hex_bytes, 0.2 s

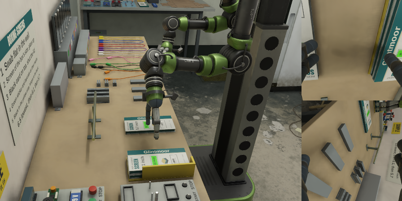R 75 552 1299, -24 47 -85, -13 -88 -45, 126, tips 0 -75 146, 12 75 146, -12 74 147. L 37 592 837, 2 98 -19, 14 -20 -97, 100, tips 0 59 145, 12 -58 147, -12 -58 146. Base. Camera 1463, 2 50 87, 100 -5 0

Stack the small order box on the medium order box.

8008008008008008000008008008008008008008008008008065E87F48E78047FF343800800800800800800800800800800800800
